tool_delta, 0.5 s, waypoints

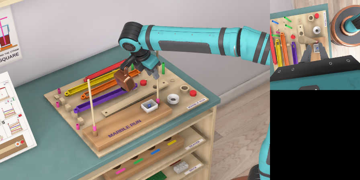R 27 1013 1387, 31 91 27, 66 0 -75, 26. Camera 1209, -3 62 79, 100 4 0

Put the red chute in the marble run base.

R476396496497482501489
